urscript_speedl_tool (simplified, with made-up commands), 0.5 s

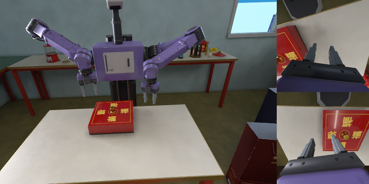R -288 425 777, 0 100 0, 97 0 23, 56. L 58 494 793, 0 100 0, 92 0 -38, 43. Base. Camera 606, -1 48 88, 100 3 0

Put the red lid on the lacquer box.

halt
